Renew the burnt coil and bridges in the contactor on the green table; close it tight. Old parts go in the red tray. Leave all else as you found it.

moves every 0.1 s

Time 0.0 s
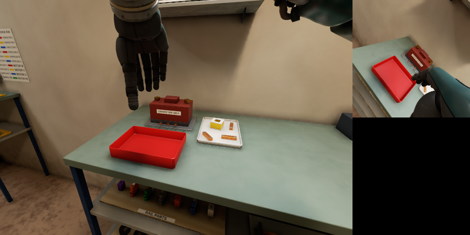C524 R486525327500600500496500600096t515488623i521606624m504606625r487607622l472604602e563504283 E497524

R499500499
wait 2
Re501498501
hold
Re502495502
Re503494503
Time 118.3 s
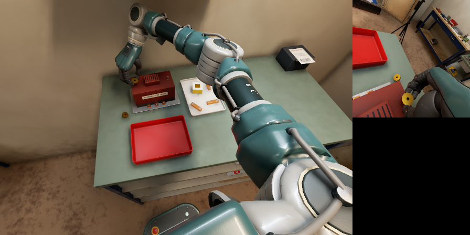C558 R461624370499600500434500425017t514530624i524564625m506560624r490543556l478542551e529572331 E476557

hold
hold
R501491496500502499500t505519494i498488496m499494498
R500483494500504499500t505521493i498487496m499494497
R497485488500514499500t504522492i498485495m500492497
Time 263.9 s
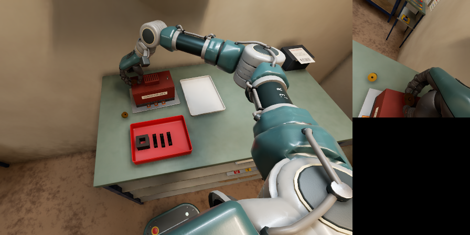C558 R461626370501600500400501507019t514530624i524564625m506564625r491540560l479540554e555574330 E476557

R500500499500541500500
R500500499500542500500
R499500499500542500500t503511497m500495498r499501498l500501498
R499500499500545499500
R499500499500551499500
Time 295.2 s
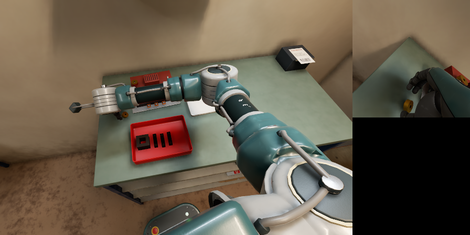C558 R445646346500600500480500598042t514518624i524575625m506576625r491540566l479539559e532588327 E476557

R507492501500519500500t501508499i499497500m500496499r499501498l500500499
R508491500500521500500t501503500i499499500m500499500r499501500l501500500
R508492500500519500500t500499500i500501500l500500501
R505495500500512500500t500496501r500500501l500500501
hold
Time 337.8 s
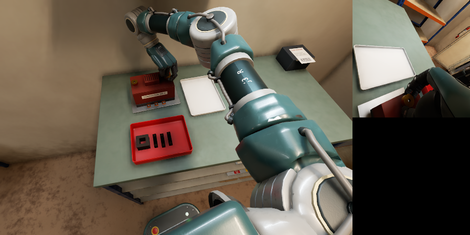C558 R495626378500600499580500440020t515527624i524562625m506563625r490543556l478542551e524557332 E476557

R500499499501458500500t500499500i500502500m500502500
R500499499501449500500t499499500i500503500m500503500e520480502
R500499498500446499500t499498500i500503500m500503500
R500499498500446499500t500493500i500509500m500508500r500498502l500499502
R499500499500447500500t500494500m500508500r500497504e531483499
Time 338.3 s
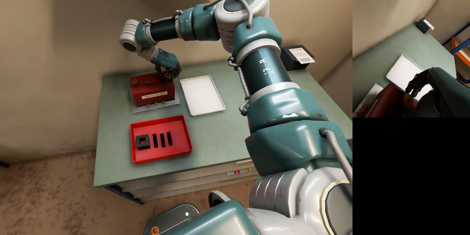C558 R495626378501600500597499523029t515523624i524566625m506567625r490543556l478542551e537548333 E476557

R499500500500447501500t500497500r500498506l501498505
R499499499500447500500l501497504e537487496
R500499498500447500500r500500503l501498505
R499499498500447500500r500500502l501499504
R499500499500447501500r500500502l500500503
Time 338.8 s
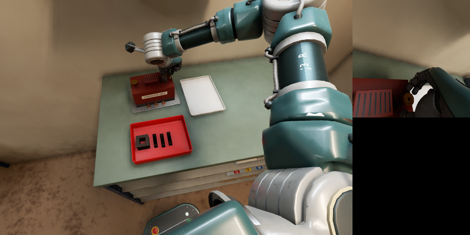C558 R495626378501600499525500597038t515520624i524573625m506573625r490540563l479539558e557542331 E476557

R499499499500447501500r500500502
R500499499500449501500r500500502l500500501
R500499499500452501500r500500502
R500500500500459501500e518500492
R499499500500467501500
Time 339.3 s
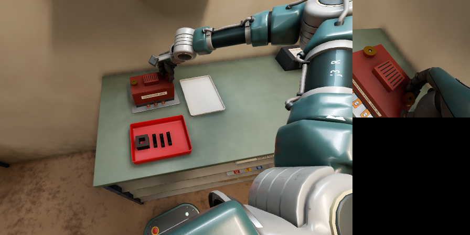C558 R494626378501600499443501582038t515520624i524573625m506573625r490540566l478539560e574543325 E476557

R499499501501472501500
R500499500501474500500
R500499499500483500500
hold
hold
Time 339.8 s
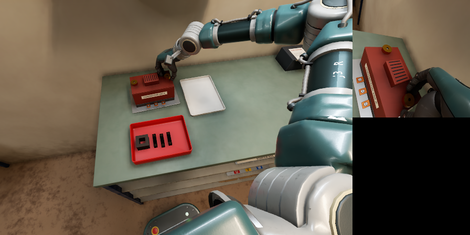C558 R494626378500600499421501562038t515520624i524573625m506573625r490540566l479539560e576544324 E476557

hold
R499500498501500500500t500505500i500495500m500496500e502507500
Rt500511500i500489500m500490500e504508499
Rt500512500i500488500m500489500
Rt500502500i499499500m500499500e502507500
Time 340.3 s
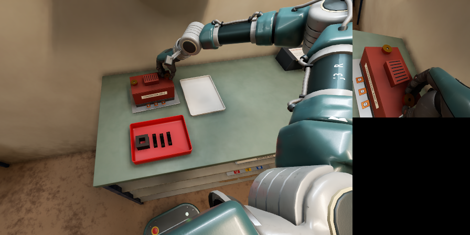C558 R494626378500600500421500561021t515528625i524563626m506564625r490540566l479539560e577545323 E476557

R499499498t501506498i499498499m500499499r500500499l500500498
R499499498500502501500t501510497i499497498m500498498r500500497l501500497
R499500498500512500500t501511497i499495498m500496498e503506499
R499499498500523500500i499495499m500496499r500500497l501501497e502510500
R499499498500528500500m500496499r500500497
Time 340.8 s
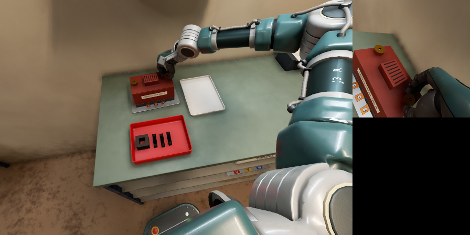C558 R494626378500600500433500574020t514530624i523564625m506565624r490540563l479539557e578549323 E476557

R500499499500533500500l501501498
R500499499500541500500t502509498m500495499r500500497l500500498
R499499499500548500500l500500498
R499499499500551500500e467503514
R500500499500553500500r500501497l500501498
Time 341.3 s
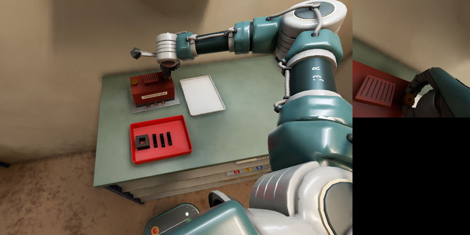C558 R494626378499600500512500599020t514529624i523564625m506564625r490540559l479540553e569552328 E476557

R500499498500554500500e454503514
R500499498500554499500
R500499498499554499500e453509509
R501499498499554500500t502510497r500501499l500501499
R501499498500554500500e460512503
